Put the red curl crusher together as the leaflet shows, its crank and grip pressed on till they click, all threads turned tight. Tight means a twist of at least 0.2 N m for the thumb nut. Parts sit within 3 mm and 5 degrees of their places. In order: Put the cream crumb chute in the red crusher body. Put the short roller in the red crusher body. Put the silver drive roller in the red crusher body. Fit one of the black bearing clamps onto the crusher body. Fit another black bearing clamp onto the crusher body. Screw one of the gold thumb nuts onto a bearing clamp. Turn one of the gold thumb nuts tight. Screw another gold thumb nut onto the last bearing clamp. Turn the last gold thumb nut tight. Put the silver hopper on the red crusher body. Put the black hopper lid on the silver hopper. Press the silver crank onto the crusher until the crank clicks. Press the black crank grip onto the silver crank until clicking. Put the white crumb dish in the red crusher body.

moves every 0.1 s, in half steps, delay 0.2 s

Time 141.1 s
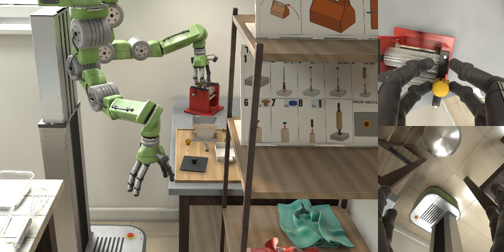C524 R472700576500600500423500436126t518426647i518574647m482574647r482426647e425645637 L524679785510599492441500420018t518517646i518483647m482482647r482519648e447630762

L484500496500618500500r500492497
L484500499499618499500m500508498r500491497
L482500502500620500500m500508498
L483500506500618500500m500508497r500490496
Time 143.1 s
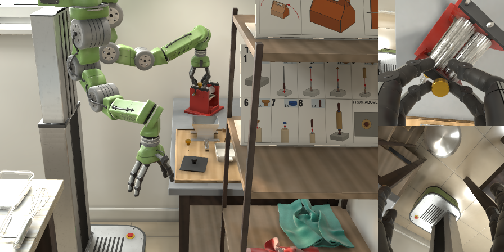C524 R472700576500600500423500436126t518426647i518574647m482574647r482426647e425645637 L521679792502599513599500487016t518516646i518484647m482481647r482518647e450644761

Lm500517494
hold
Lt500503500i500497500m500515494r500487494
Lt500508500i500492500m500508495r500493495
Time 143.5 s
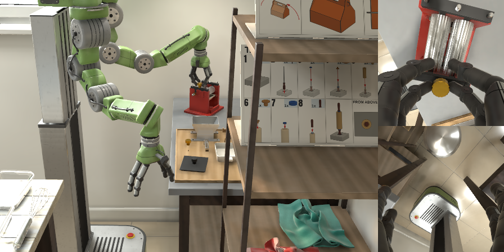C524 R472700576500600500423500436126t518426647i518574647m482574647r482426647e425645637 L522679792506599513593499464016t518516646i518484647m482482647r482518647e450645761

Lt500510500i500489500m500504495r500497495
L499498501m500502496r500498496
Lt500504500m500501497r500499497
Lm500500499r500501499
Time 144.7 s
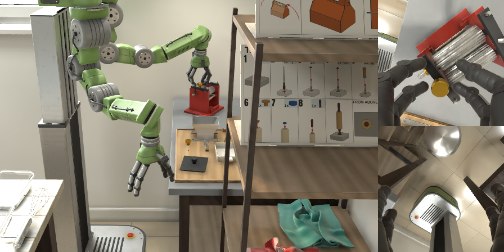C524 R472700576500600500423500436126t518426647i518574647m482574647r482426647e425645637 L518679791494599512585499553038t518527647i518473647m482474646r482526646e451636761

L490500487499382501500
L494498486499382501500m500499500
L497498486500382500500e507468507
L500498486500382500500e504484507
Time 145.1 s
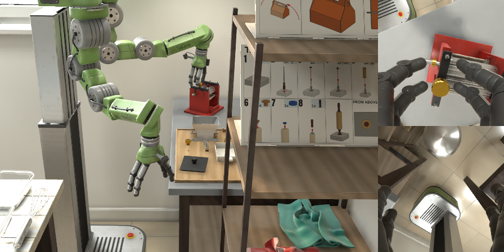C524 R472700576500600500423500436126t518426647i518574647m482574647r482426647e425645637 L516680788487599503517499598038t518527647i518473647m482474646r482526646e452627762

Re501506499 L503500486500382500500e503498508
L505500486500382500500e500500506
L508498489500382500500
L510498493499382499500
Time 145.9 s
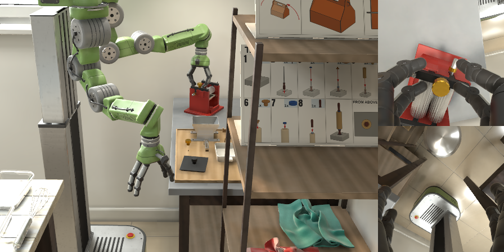C524 R472700576500600500423500436126t518426647i518574647m482574647r482426647e425646636 L520679784498599487400499506038t518527647i518473647m482473646r482526646e450622763

L513498507500382500500
L510498510500382500500
L507498513500382500500
L504498513501382499500
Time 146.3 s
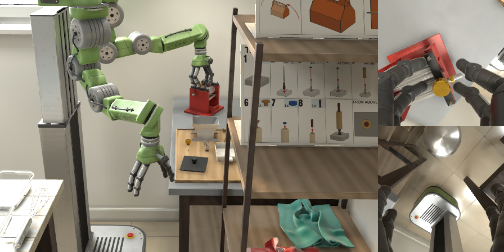C524 R472700576500600500423500436126t518426647i518574647m482574647r482426647e425646636 L523679785508599490429499429038t518527647i518473647m482473646r482526646e447624762

L503500514501382499500
L499500516501382499500
L496498516500382500500
L493498513500382500500
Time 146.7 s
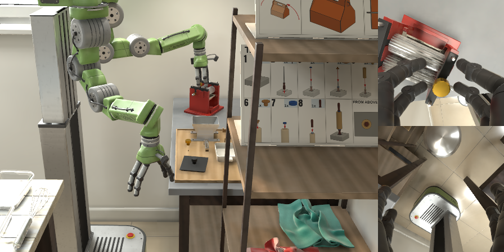C524 R472700576500600500423500436126t518426647i518574647m482574647r482426647e425646636 L525679788513599500506499400038t518527647i518473647m482473646r482526646e445626760

L492500511500388500500t500498500i500503500m500502500r500498500
L492500509501424499500t500492500i500508500m500507500r500493500
L496498504501468499500t500494500i500505500m500505500r500496500
L497498500500494500500t500491497i500514495m500514496r500486496
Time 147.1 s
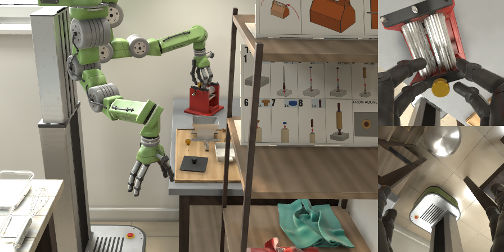C524 R472700576500600500423500436126t518426647i518574647m482574647r482426647e425646636 L523680791510599509571499430032t518524647i518476647m482475646r482524646e445626760

L497498500t500499500i500502500m500501500r500499500
Lt500497501i500503501r500502501
hold
Lt500492497i500512496m500513496r500487496
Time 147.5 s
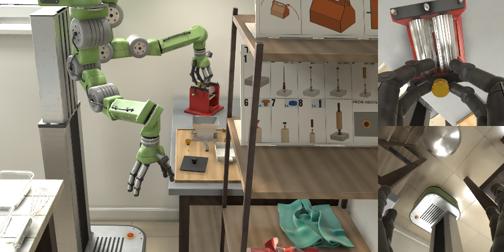C524 R472700576500600500423500436126t518426647i518574647m482574647r482426647e425646636 L523679791510599509573499432020t518518646i518482646m482480646r482520646e445626759

Lt500478489i500532483m500534484r500466484
Lt500470482i500541471m500545472r500455471
L497498500500506500500t500482489i500526483m500539477r500460476
L501498496500542500500t500510504i500486506m500501501r500498501
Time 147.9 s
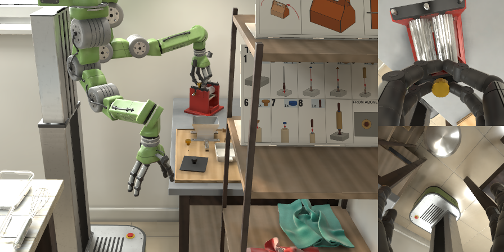C524 R472700576500600500423500436126t518426647i518574647m482574647r482426647e425646636 L523680791510599509573499432000t518507642i518497640m482483645r482517646e445626759

L504498490500586500500i500485506
L504498487500612500500t500509504m500502502
L503502486499618499500r500496500
L500500486499618499500i500498501m500505499
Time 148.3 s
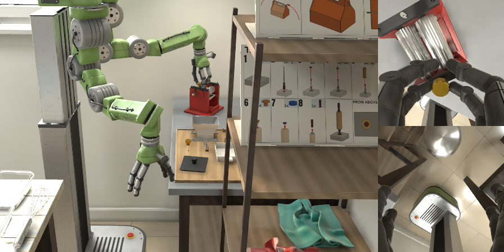C524 R472700576500600500423500436126t518426647i518574647m482574647r482426647e425646636 L524679789513599504531500405015t518516646i518485646m482481647r482519647e445628760

L497500486500618500500r500494499
L493500487500618500500t500499500m500506498
L490500487500618500500m500506498r500493498
L487500490499618499500i500501500m500507498
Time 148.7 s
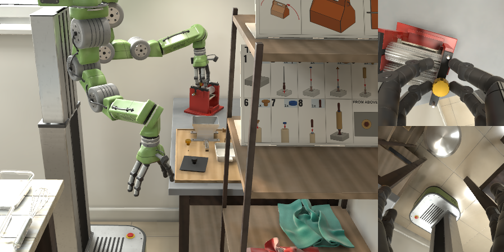C524 R472700576500600500423500436126t518426647i518574647m482574647r482426647e425646636 L524679786511599493450499413018t518517647i518483647m482481648r482519648e446629761

L484500493500618500500r500492498
L484500496500618500500m500508497r500492497
L484500499500620500500r500491497
L483500503499620501500
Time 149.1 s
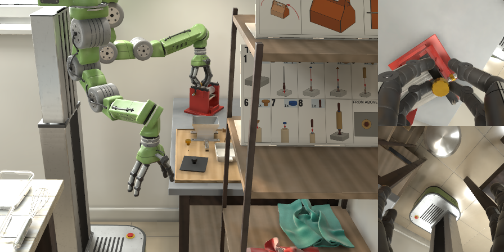C524 R472700576500600500423500436126t518426647i518574647m482574647r482426647e425646636 L521679783502599487402500480016t518516647i518484646m482481648r482519648e449630763

L483500506500618500500m500509497r500490497
L485500507500618500500e511492500
L485498510500618500500m500510496r500489496e508488497
L487500513500618500500e507490496
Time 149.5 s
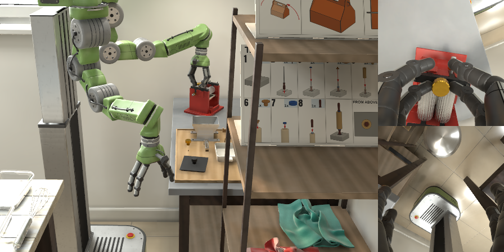C524 R472700576500600500423500436126t518426647i518574647m482574647r482426647e425645636 L518680784492599490420499560016t518516647i518484646m482482647r482519647e452630763

Re501508499 L492500514500618500500m500511496r500488496e503498494
L495498514500618500500e501500493
L497498517500620500500m500512496r500488496e498506493
L502498516501618499500m500513496
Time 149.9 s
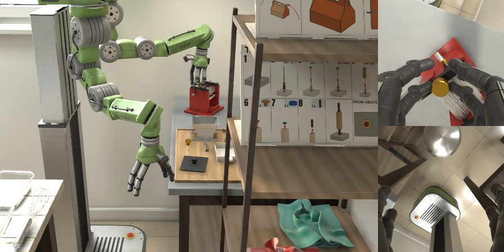C524 R472700576500600500423500436126t518426647i518574647m482574647r482426647e425646637 L516680787487599499491500600016t518516647i518484646m482481647r482518647e453629762

L503498514501618499500r500487496
L506498514501620499500m500514495e491530492
L509500511500620500500m500514495
L511498508500618500500m500515495r500487495
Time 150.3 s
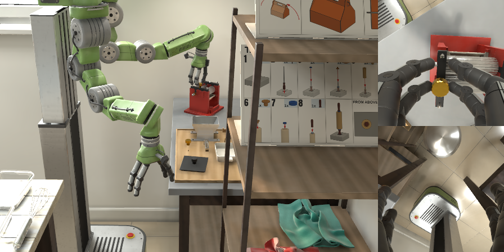C524 R472700576500600500423500436126t518426647i518574647m482574647r482426647e425646636 L517680791491599510569499573016t518516647i518484646m482481647r482518647e451634761

L511498505500620500500r500486495
L513500504501620499500m500516494
L513500501501614499500
L507498498500576500500m500517494
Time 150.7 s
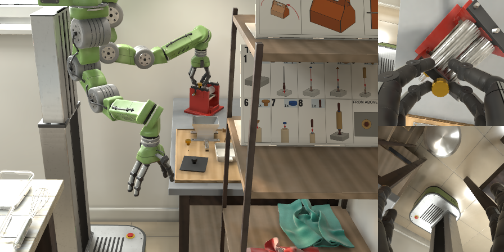C524 R472700576500600500423500436126t518426647i518574647m482574647r482426647e425646636 L521680792501599513600499497016t518516647i518484646m482481647r482518647e450642760

L501498501500532500500r500485494
Lm500517494
Lm500518493r500484494
Lt500502500i500497500m500515494r500487494
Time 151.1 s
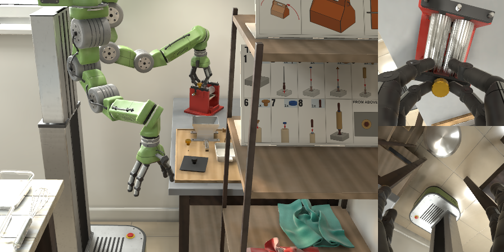C524 R472700576500600500423500436126t518426647i518574647m482574647r482426647e425646636 L522680792506599513593499463016t518516647i518484646m482482647r482518647e450644761

Lt500508500i500492500m500509495r500493495
Lt500510500i500489500m500505495r500497495
L499498501t500508500i500492500m500503496r500498496
Lm500502497r500499497
Lm500500498r500500499
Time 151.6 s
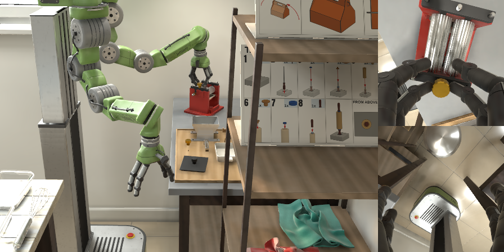C524 R472700576500600500423500436126t518426647i518574647m482574647r482426647e425646636 L522680792505599513593499464033t518525647i518476647m482482645r482520645e450644761

L497498500500494500500m500499499r500501500
L492498500500456500500m500498500r500502501
L486498500500412500500m500497501r500504502
L483500500500386500500m500495503r500505503
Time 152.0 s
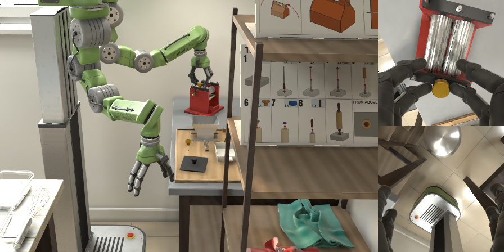C524 R472700576500600500423500436126t518426647i518574647m482574647r482426647e425646636 L522680792505599513595499468038t518527647i518473647m482480643r482521644e450643761

L483500497500380500500m500495503r500505502
L484500493500378500500m500496502
L484498490500378500500
L487498487500378500500
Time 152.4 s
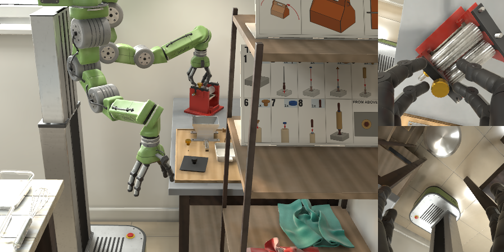C524 R472700576500600500423500436126t518426647i518574647m482574647r482426647e425646636 L518680792495599513589499545038t518527647i518473647m482475646r482526646e451635761

L490498487500378500500e507464507
L494498486499378499500
L497500486500380500500
L501500484500380500500e504480507
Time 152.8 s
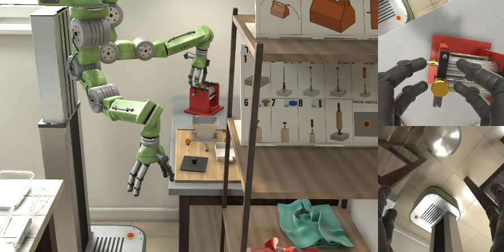C524 R472700576500600500423500436126t518426647i518574647m482574647r482426647e425646636 L516680789487599504523499597038t518527647i518473647m482474647r482527646e452627762

L504498484500378500500e502496507
L507498487499378499500e499504507
Re501498499 L510498490499378499500e494508506
L510500493500380500500e492510503
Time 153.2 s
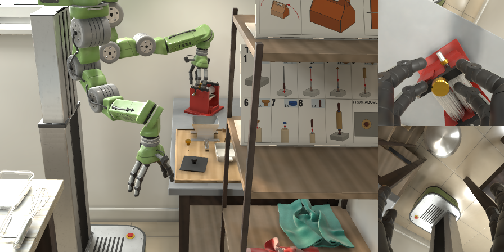C524 R472700576500600500423500436126t518426647i518574647m482574647r482426647e425646636 L517680785489599493441499581038t518527647i518473647m482474647r482527646e452625763

L511500494499378501500
L513498498500380500500
L514498503500378500500
L513498507500378500500
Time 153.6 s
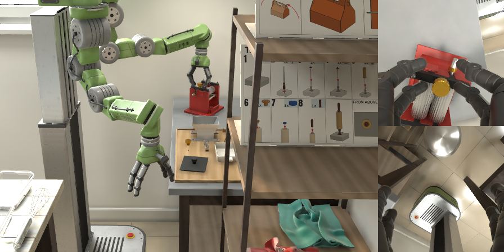C524 R472700576500600500423500436126t518426647i518574647m482574647r482426647e425646636 L520680783498599487400499508038t518527647i518473647m482474647r482527646e450625763

L510498510500378500500
L509498511501378499500
L506500511501386499500t500498500i500502500m500502500r500498500
L503498508501422499500t500492500i500508500m500508500r500493500
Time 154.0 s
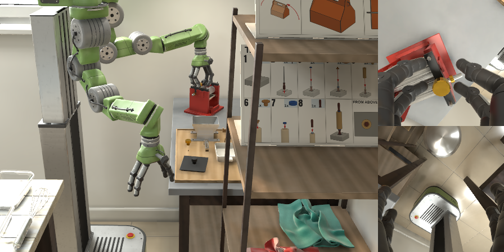C524 R472700576500600500423500436126t518426647i518574647m482574647r482426647e425646636 L523680785508599490429498429038t518527647i518473647m482474647r482527646e447624762

Lt500495499i500504499m500504499r500496499
Lt500485495i500521493m500521493r500479493
L499500501500500500500t500497500i500503500m500503500r500497500
Lt500499502i500501502m500497502r500504502
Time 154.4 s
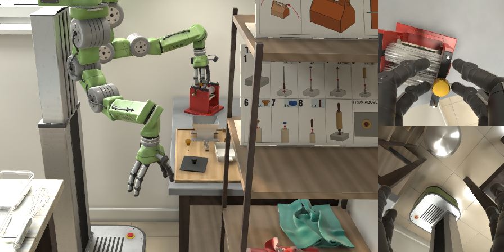C524 R472700576500600500423500436126t518426647i518574647m482574647r482426647e425646636 L524680786512599495468499405025t518521646i518479646m482479646r482521646e445625761

Lt500497500i500505499m500510497r500490497
L497500500t500481490i500528485m500531484r500468484
Lt500468480i500543469m500547468r500453469
Lt500480488i500528481m500541474r500459475
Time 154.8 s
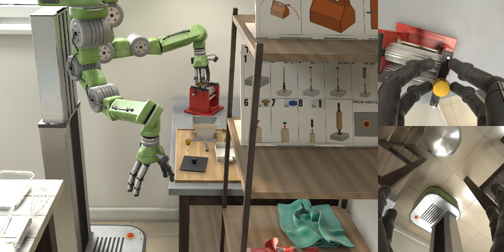C524 R472700576500600500423500436126t518426647i518574647m482574647r482426647e425646636 L524680786512599495468499405008t518513645i518489644m482482646r482519646e445625761

L497498500499506499500t500486493i500518490m500534481r500465482
L494498494499544499500t500493497i500509496m500526488r500474489
L491498489500588500500t500500499i500501500m500517494r500483494
L489498489500614500500t500507502i500491504m500507498r500493498
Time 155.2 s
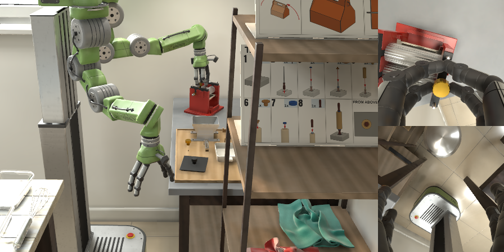C524 R472700576500600500423500436126t518426647i518574647m482574647r482426647e425646636 L524680786512599494464499407000t518508642i518498640m482483645r482518645e445626761

L486498492500620500500t500509503i500488505m500504500r500496500
L483500495500622500500t500502501i500495502m500510497r500490497
L482500496500622500500t500485493i500520489m500530485r500470486
L482500499500622500500t500471483i500538473m500545469r500454470
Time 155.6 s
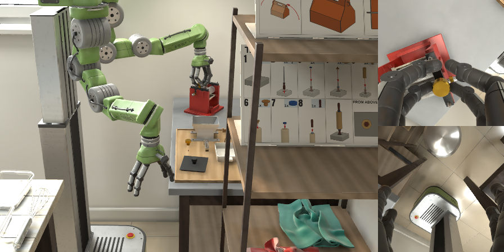C524 R472700576500600500423500436126t518426647i518574647m482574647r482426647e425646636 L522680784505599488408499460010t518515645i518489644m482482647r482520646e449627763

L482500505500622500500t500473482i500535471m500549463r500451464
L485498507500622500500t500481488i500526481m500544471r500457472
L485498510500622500500t500487492i500518488m500537479r500464479
L487498513500620500500t500494496i500509495m500529486r500472487e511502497
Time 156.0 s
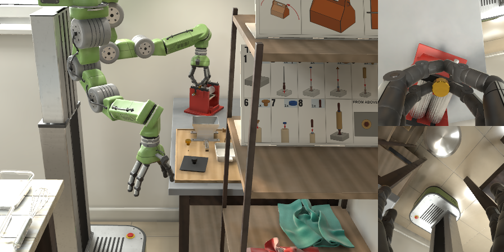C524 R472700576500600500423500436126t518426647i518574647m482574647r482426647e425646636 L518680784494599488410500545000t518507641i518498639m482483646r482517646e451628763

L490498516500620500500t500500499i500501499m500520491r500481492e507498496
L493500516501620501500t500507502i500491504m500511497r500490497e503498494
Re500498500 L497500517500622500500t500510504i500486506m500504499r500497499e500510492
Re500494500 L500500517500622500500t500503502i500494503m500512497r500490497e497518492
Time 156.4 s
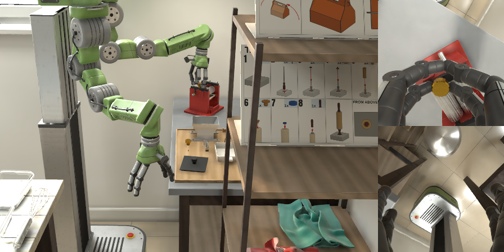C524 R472700576500600500423500436126t518426647i518574647m482574647r482426647e425646636 L516680787487599497475500597000t518510642i518497640m482482646r482517646e453629762

L503500517500622500500t500485493i500520489m500532484r500469485
L504500515501622499500t500470482i500539471m500548467r500454468
L506500514501622499500t500473482i500536471m500550462r500452464
L507500513501622499500t500481488i500525482m500545470r500458471
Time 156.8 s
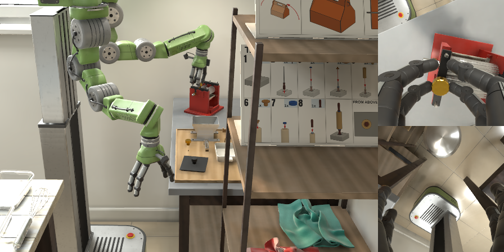C524 R472700575500600500423500436126t518426647i518574647m482574647r482426647e425645637 L517680790489599508558500582000t518508641i518497640m482482646r482517646e452634761

L510498510501622499500t500488492i500517489m500538478r500465479
L511498508500622500500t500494496i500509495m500530485r500472486
L513500504500618500500t500501500i500500501m500521491r500481492
L507498507501580499500t500507503i500491504m500511496r500491497
